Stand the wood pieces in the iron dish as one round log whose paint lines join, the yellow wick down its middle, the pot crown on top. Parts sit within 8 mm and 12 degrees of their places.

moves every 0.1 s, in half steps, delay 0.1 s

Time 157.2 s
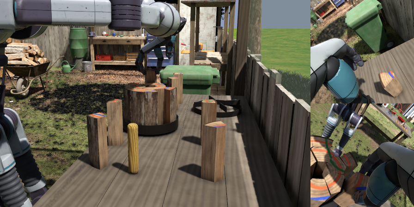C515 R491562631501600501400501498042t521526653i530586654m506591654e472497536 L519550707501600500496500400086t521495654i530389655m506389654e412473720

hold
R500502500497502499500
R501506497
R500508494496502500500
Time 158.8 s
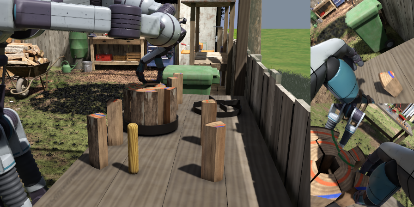C515 R492574628501600502400501500042t521526653i530586654m506591654e472505533 L519550707501600500496500400086t521495654i530389655m506389654e412473720

R498508501e498522501
hold
hold
hold
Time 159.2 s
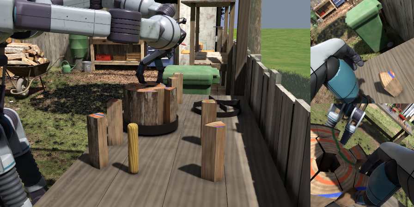C515 R492575628501600502400501500042t521526653i530586654m506591654e472508533 L519550707501600500496500400086t521495654i530389655m506389654e412473720

hold
Rt498505499i500503500m500508500
Rt496488500i500511500m500512500
Rt496484499i500511499m500512499
Rt498484499i500511499
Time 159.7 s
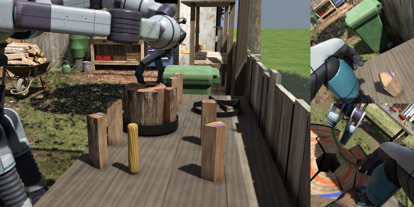C515 R492575628501600502400501500055t519521653i530594654m506601654e472508533 L519550707501600500496500400086t521495654i530389655m506389654e412473720

R500502500t499497500i500502500m500499500
Rt500506501i500497501m500496501
Rt501508501i500495501m500495501
Rt501506500
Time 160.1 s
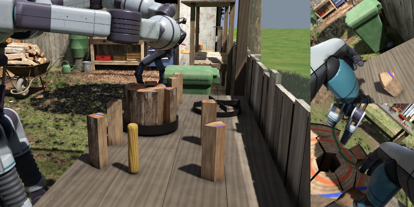C515 R492576628501600502400501500063t517516653i530597654m506601654e472508533 L519550707501600500496500400086t521495654i530389655m506389654e412473720

Ri500498500
hold
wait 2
R500486500t503495501i500506500m500501500 L503504484
R499470498t503492501i500509500m500505500 L505508466500496500500
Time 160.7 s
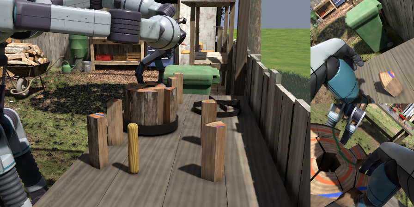C515 R492575628501600502400501500056t518520653i530595655m506599654e472508533 L519550707501600500496500400086t521495654i530389655m506389654e412473720

R496452489t503489500i500512500m500508500 L509514437500478500500e549492467
R490444472500498500500t501489500i500511500m500510500 L511520415500458500500e576494446
R477446443500494500500t500489500i500511500m500511500 L514524401500446500500e590502432
R466456414498492501500t500489500i500510500m500510500 L513522403501446502500e585508430
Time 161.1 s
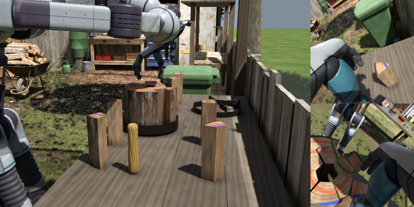C515 R490565624502600502400502499081t521507653i530609655m506609654e473504529 L521554692502600500517500401086t521495654i530389655m506389654e422472713

R455470395498490501500t500493500 L509518426501464502500
R448478389499486503500e501488387 L506510453
R446486388499484503500e495490389 L499506481
R446488388497486503500e489492391 L499500496498500501500
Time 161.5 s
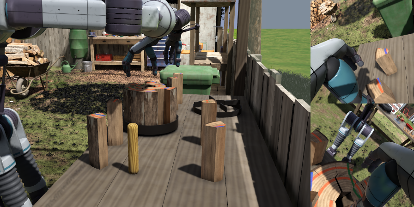C515 R482559605502600502400502491098t521499653i530617655m506617654e474499506 L523557679502600501537500407086t521495654i530389655m506389654e434474702

R447492387497486503500e484496393
R449498385497486503500e479498397
R449500385497486503500e474498396
R449498385497488503500e469498399
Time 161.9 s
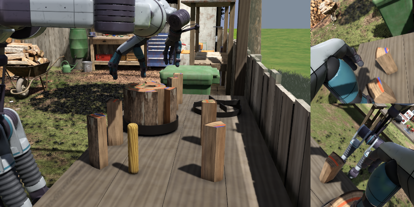C515 R469557578502600501402502479098t521499653i530617655m506617654e471498483 L523558678501600500537499407086t521495654i530389655m506389654e435474702

R450500395497490503500e465500406
R458500411e466500419
R470502436e474500441
R483504461e484502463
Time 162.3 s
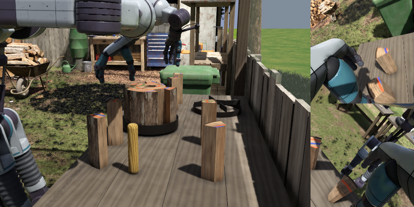C515 R459557556502600500403502474098t521499653i530617655m506617654e463497462 L523557678501600500537499407086t521495654i530389655m506389654e435474702

R494502483
hold
hold
hold
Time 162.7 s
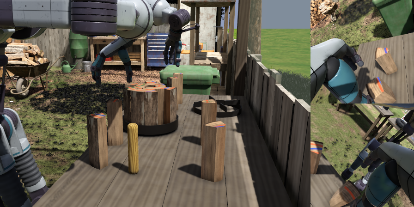C515 R458557553501600500403501474098t521499653i530617655m506617654e461497457 L523557678501600500537499407086t521495654i530389655m506389654e435474702

R500514500500504500500t500501500i500498500m500498500
R501530502500510500500t500504500i500495500m500495500
R501550502500516500500m500495500
R501560504500518500500t500504500i500495500m500495500e493530492
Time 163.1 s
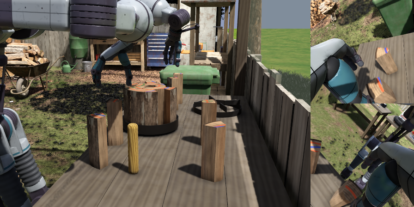C515 R458562553501600499402501479092t521501653i530614655m506614654e461499457 L523558678501600500537499407086t521495654i530389655m506389654e435474702

R500566504500514500500t500504500i500495500m500495500e493530494
R501562502500510500500t500504500i500495500m500495500e495528498
R498550501t500504500i500495500m500495500
R500532500t500504500i500495500m500495500
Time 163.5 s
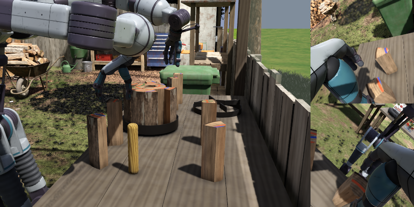C515 R458574554500600499401500488083t521505653i530608655m506608654e460506456 L523557678501600500537499407086t521495654i530389655m506389654e435474702

R500516500t500504500i500495500m500495500
Rt500504500i500495500m500495500
Rt500504500i500495500m500495500
Rt500504500i500495500m500495500
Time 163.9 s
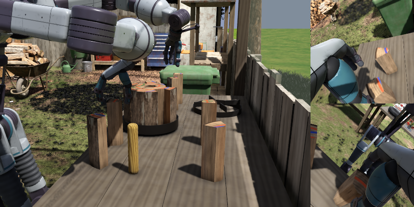C515 R458579554500600499401500488070t521510653i530601655m506601654e459509456 L523557678501600500537499407086t521495654i530389655m506389654e435474702

Rt500504500i500495500m500495500
Rt500504500i500495500m500495500
Rt500504500i500499500m500495500
Rt500504500i500501500m500495500
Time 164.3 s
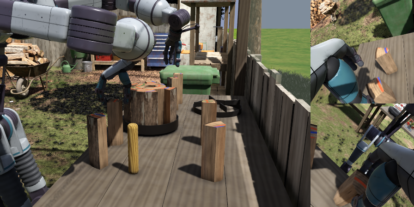C515 R458578554500600499401500488060t521515653i530596655m506595654e459509456 L523557678501600500537499407086t521495654i530389655m506389654e435474702

Rt500505500m500495500
Rt500505500m500499500
Rt500505500m500501500
Rt501511499i500492499m500495499
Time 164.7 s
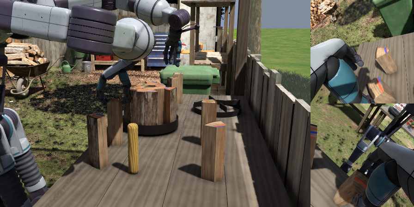C515 R458578554500600499401500488055t521520654i530597655m506592655e459509456 L523557678501600500537499407086t521495654i530389655m506389654e435474702

Rt501523495i499483497m500489497
Rt502533491i499476495m500485495
Rm500486496
Rt503534491i500476495m501485496
hold
Rt502534491
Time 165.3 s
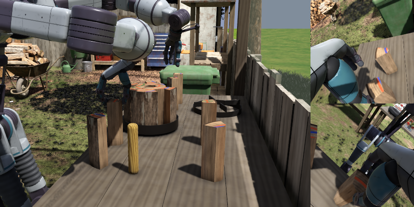C515 R458579554500600499401500488050t522522653i529595654m505591654e459509456 L523557678501600500537499407086t521495654i530389655m506389654e435474702

R500498500
R500488500
R500472500
R500446500
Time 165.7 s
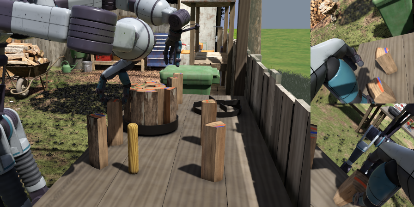C515 R458578554500600499401500488050t522522653i530594654m506590655e459508456 L523558678501600500537500407086t521495654i530389655m506389654e435474702

R498422501e502458495
R499398503e503444497
R500380504500498500500e504438500
R500374513e509436512
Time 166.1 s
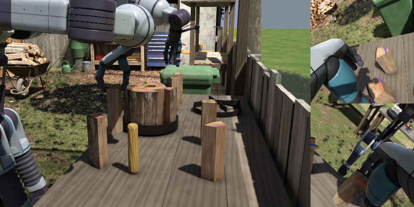C515 R458565554501600499401501488050t521522653i530594654m506590655e460500455 L523557678501600500537499407086t521495654i530389655m506389654e435474702

R501378525500498500500e514438525
R501386549e520440548
R502398570498498501500e528444569
R504420592498496501500e534452592
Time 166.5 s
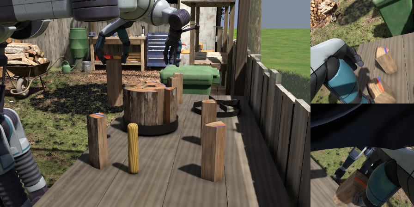C515 R458536559501600500401501487050t522522653i530594654m506590655e462487460 L523557678501600500537500407086t521495654i530389655m506389654e435474702

R504442609e535464606
R505458622500498500500e532472616
R505468622502498499500e525476619
R504482607502498499500e518484606
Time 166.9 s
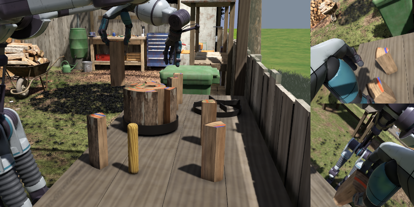C515 R459522582501600498401501485050t521522653i530594654m506590655e470478483 L523557678501600500537500407086t521495654i530389655m506389654e435474702

R504490590502498499500e512490589
R501514566e507506566
R502540544501498497500e507520542
R504572522e507536519
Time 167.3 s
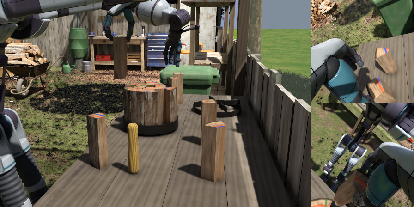C515 R459521602500600498401500483050t521522653i530594654m506590655e473476503 L523558678501600500537499407086t521495654i530389655m506389654e435474702

R502598506e508554504
R502612499502498499500e505560496
R501614497e501560497
R499604498e500556500
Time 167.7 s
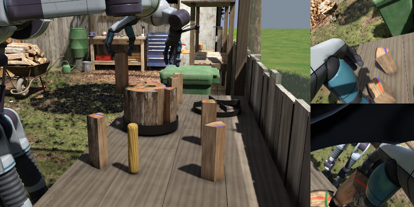C515 R460541605501600499402501482050t521522653i530594654m506590655e474487506 L523557678501600500537499407086t521495654i530389655m506389654e435474702

R498584501e500546500
R498558501e501530502
R500534500500500500500e500518500
R500512500e500506500
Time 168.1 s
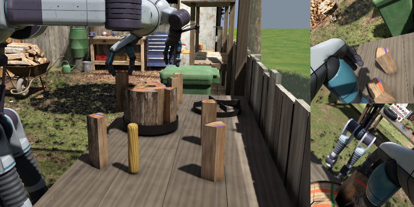C515 R460559605501600499402501482050t521522653i530594654m506590655e474497506 L523557678501600500537499407086t521495654i530389655m506389654e435474702

hold
hold
hold
R499500498501500497500
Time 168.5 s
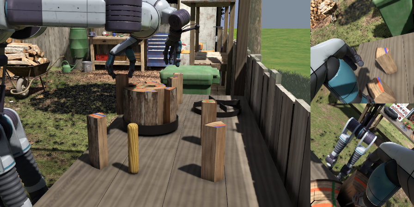C515 R460562605501600499402501482050t521522653i530594654m506590655e474498506 L523557678501600500537499407086t521495654i530389655m506389654e435474702

R499504498500502496500
R504504499500502496500
R510502498500500496500
R516502498
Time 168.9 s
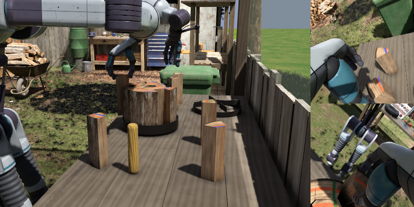C515 R460562605504600499402503482050t521522653i530594654m506590655e474498505 L523558678501600500537499407086t521495654i530389655m506389654e435474702

R521504499
R522504501
R520502501
R513502500
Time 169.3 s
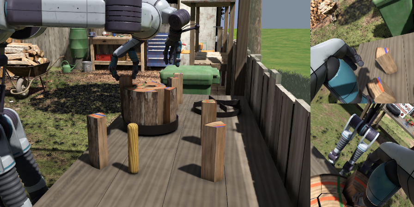C515 R464564605504600500402504482050t521522653i530594654m506590655e474499506 L523558678501600500537499407086t521495654i530389655m506389654e435474702

R506504500
R502510499e501498502
R502516499e501502502
R504518500501500502500e499510503
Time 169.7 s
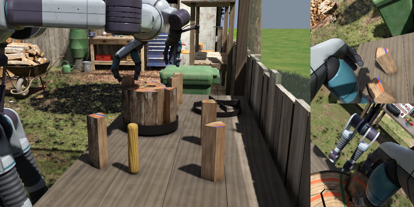C515 R466565605504600500402504482050t521522653i530594654m506590655e474499506 L523557678501600500537499407086t521495654i530389655m506389654e435474702

R506520500500500504500e499516503
R506514500500500504500e499512503
R502512499e501508502
hold
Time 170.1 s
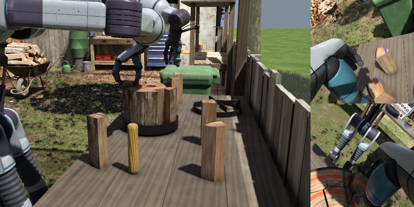C515 R467570605502600499402501482050t521522653i530594654m506590655e474502507 L523558678501600500537500407086t521495654i530389655m506389654e435474702

hold
hold
hold
Rt497505499i500503500m500507500
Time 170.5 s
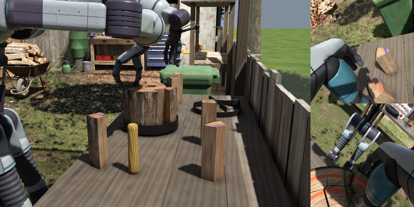C515 R467570605502600499402501482050t521522653i530594654m506590655e474502507 L523557678501600500537499407086t521495654i530389655m506389654e435474702

Rt495488499i500515500m500512500
Rt495487499i500515500m500512500
Rt498487499i500513499m500508499
R500502500t499500500i500499500m500499500
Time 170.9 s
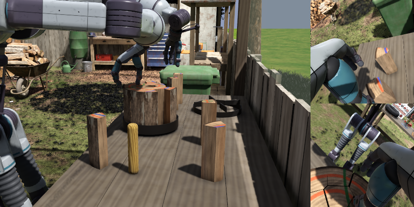C515 R467570605502600499402502482069t517514652i530606655m506601655e474502507 L523557678501600500537499407086t521495654i530389655m506389654e435474702

Rt501507500i500494500m500495500
Rt501509501i500493501
Ri500496500
Rt500504500i500498500m500499500
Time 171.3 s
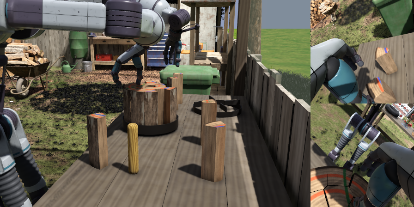C515 R467570605502600499402501482065t517516652i530604654m506599654e474502507 L523558678501600500537500407086t521495654i530389655m506389654e435474702

Rt500502500
hold
hold
R500484500t504495500i500498500m500503500 L500514500500496500500t500499500m500502500
R504468499500502500500t504492500i500502500m500506500 L500530500500490500500t500496500i500504500m500505500
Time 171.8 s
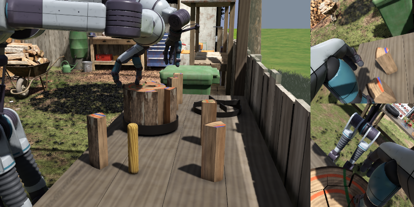C515 R467570605502600499402501482060t517520653i530603654m506598654e474502507 L523557678501600500537499407086t521495654i530389655m506389654e435474702

R517458489500510500500t503489500i500505500m500509500 L500548500500486500500m500505500
R536456476500520500500t501489500i500509500m500510500e498476465 L500562500500486500500t500496500m500505500e517526487
R556466462501540502500t500489500i500510500m500511500e495478440 L502568499500490500500t500497500i500504500m500505500e517526487
R567478456503560501500e490488421 L502562499500494500500t500497500m500505500
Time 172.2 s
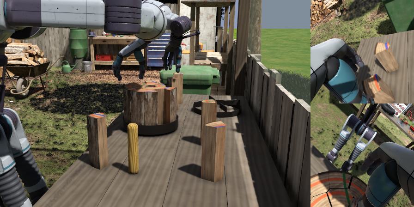C515 R469563603502600499401502487074t521511653i530606655m506606654e474499503 L523565679501600500544499410078t521492654i530393655m506394654e438479700

R563490457503570501500e486500411 L499550498t500497500i500504500m500505500
R556492462502572499500e482498413 L499532498t500496500i500504500m500505500
R548494467502572499500e479496416 L500514500t500496500i500504500m500505500
R545494471502572499500e478494417 Lt500496500i500505500m500505500
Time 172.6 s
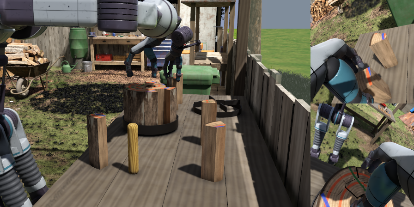C515 R484559594501600499407501537092t521502653i530614655m506615654e471497485 L523578678501600500548500412068t522488654i530398655m506401655e440483698

R545496471502572499500e476492419 L498500501t500496500i500505500m500505500
R548498467502572499500e473490422 Lt500496500i500505500m500505500
R548496467502572499500e470484426 Lt500496500i500506500m500505500
R548498467502572499500e470478432 Lt500496500i500506500m500501500
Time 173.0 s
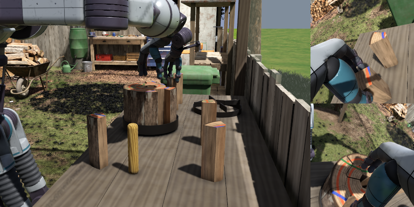C515 R494558588501600499440501580092t521502653i530614655m506615654e466495469 L523579678501600500548500412057t522483654i530404655m506407655e440484699

R545500471502572499500e471474438 Lt500495500i500506500m500499500
R545498471502570499500e471466445 Lt500495500i500506500
R545496471501568497500e473458455 Lt500495500i500503500
R543500471501566497500e476454464 Lt500493499i500505499m500503499
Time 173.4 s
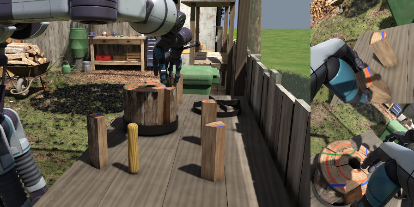C515 R504557581500600499489501599092t521502653i530614655m506615654e460488456 L523579678501600500548499412049t522478654i530410655m506408655e440484699

R540500475501562497500e480452475 Lt502480496i500514496m500508498
R538500475501560497500e484452485 Lt503468492i499522494m500512497
R536500476501558497500e488454492 Lt503466491i499523494m500512497
R534502477499556498500e492460496 Lt503465490i499525493m500513497
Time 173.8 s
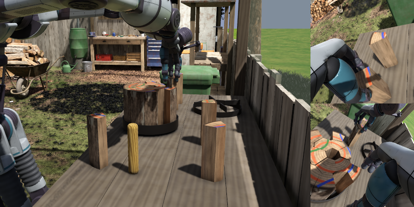C515 R512557576500600499531501595092t521502653i530614655m506615654e456479451 L523579678501600500548499412046t522476653i530412655m506409654e440484698

R536502476499554498500e496470501 Lt503465490
R537498478499556498500e498478505
R538500475499558498500e501486508
R540500475499560498500e505492513
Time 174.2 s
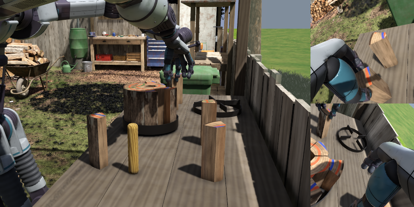C515 R521557570500600500571500570092t521502653i530614655m506615654e455472451 L523579678501600500548499412044t522475653i529412655m505410654e440484698

R543502471499566498500e511498519
R546502470499570498500e517498528
R552502468497572499500e520498537
R561500462497570499500e522498541
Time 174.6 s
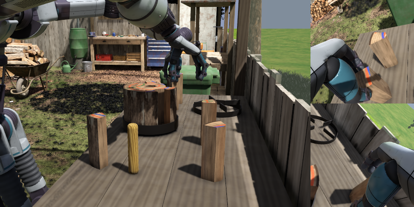C515 R529557565500600501594500535092t521502653i530614655m506615654e457471454 L523579678501600500548500412044t522475653i529412655m505410655e440484698

R573498456497560499500e520500537
R577502450497546499500e518506532
R562500460497526499500e510504520
R542500474
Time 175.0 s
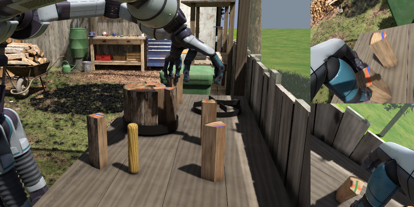C515 R545557554500600501599501485092t521502653i530614655m506615654e461472461 L523579679501600500548499412044t522475653i529412655m505410655e440484699

R519500489
hold
hold
R500500500
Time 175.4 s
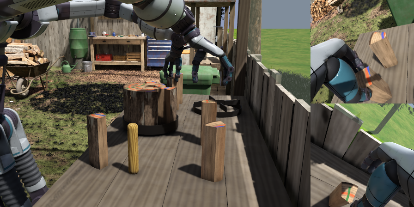C515 R550557551500600500598500481092t521502653i530614655m506615654e461473462 L523579678501600500548500412044t522475653i529412655m505410655e440484698

L500498500
L501488497t501465490m501513496
L500474496500502500500
L499450485500514500500
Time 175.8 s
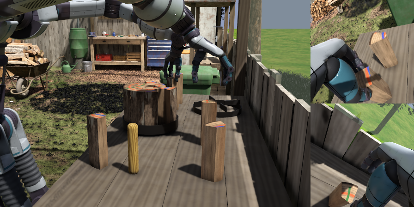C515 R550558551500600500598500482092t521502653i530614655m506615654e461473462 L523578678501600500548499412044t522475653i529412655m505410655e440484699

L496436472502528499500
L497440463502544499500
L495456459500558500500e478464515
L496470461500564500500e475468518
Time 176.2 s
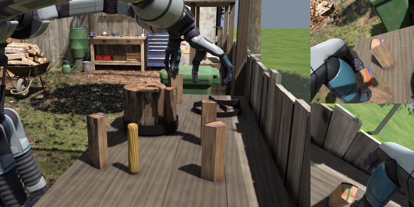C515 R550557551500600500598500482092t521502653i530614655m506615654e461472462 L523567673502600501529500404044t521475653i529412655m505410655e437478701

L499476464500564500500e470474524
L498482467500564500500e469484526
L496484467500564500500e466488528
L498482465499564498500e464488528
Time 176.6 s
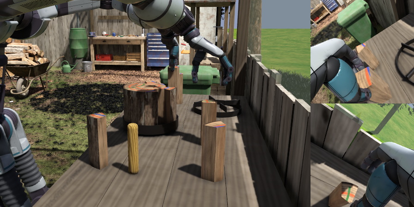C515 R550558551500600500598500482092t521502653i530614655m506615654e462473462 L522562665501600501481501402044t521475653i529412655m505410655e431472705

L497484463499564498500e464492528
L497490463500564500500e464498528
L499488464500566500500e462498529
L499488464498566501500e460500530
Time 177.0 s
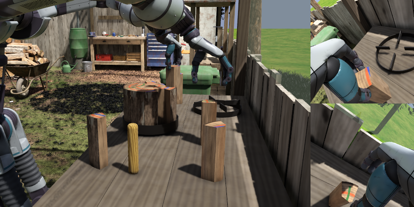C515 R550558551500600500598500482092t521502653i530614655m506615654e461473462 L522559658501600502442502418044t521476653i529412655m505410655e424470711

L497494463498564501500e464506528
L499488462497564499500e463504527
L499490462497564499500e468504523
L499494462498564501500e475506518
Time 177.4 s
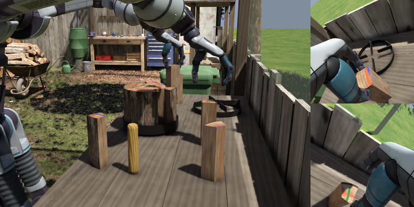C515 R551557551500600500598500482092t521502653i530614655m506615654e461472462 L521557649501600502408502461044t521476653i529412655m506410655e417470716

L499494464498564501500e480504514
L501490463497564499500e483500511
L499494464498562501500e491498505
L498494467498558501500e497506503
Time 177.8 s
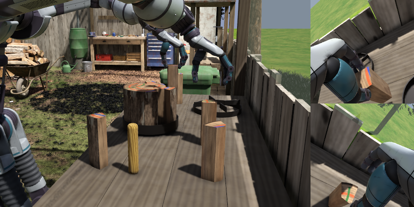C515 R550557551500600500598500482092t521502653i530614655m506615654e462473462 L521556640502600502400502508044t521476653i529412655m506410655e413471718

L501494468498554501500e501522504
L500496470498552501500
L500498472498552501500
L501498470498550501500
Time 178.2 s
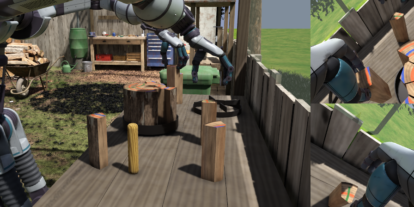C515 R550557551500600500598500482092t521502653i530614655m506615654e461473462 L521556633502600503413501548044t521476653i529412655m505410655e414473719

L501498468499546503500
L499500464499544503500
L500502460500544500500t504465490e533514479
L497510452501538502500e538512475
